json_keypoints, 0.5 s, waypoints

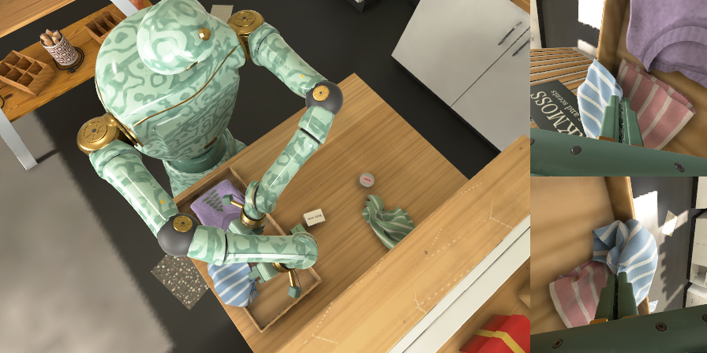R 589 -199 80, -25 -58 -77, -11 -78 62, 2. L 500 -182 82, 10 -62 -78, 10 79 -61, 2. Base. Camera 648 -203 1011, -25 24 -94, 71 71 -1
{"right": {"points": [619.5, -129.5, 172.9, 590.4, -190.9, 73.3, 588.1, -208.1, 87.0]}, "left": {"points": [488.1, -108.2, 175.3, 501.4, -173.7, 74.9, 499.2, -191.2, 88.6]}, "base": [0.0, 0.0, 0.000]}

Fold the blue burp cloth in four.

{"right": {"points": [617.3, -152.1, 220.2, 588.0, -215.1, 121.8, 585.8, -231.2, 134.9]}, "left": {"points": [484.9, -131.9, 221.9, 498.2, -199.7, 123.2, 496.1, -215.8, 136.2]}, "base": [0.2, -0.6, 0.000]}
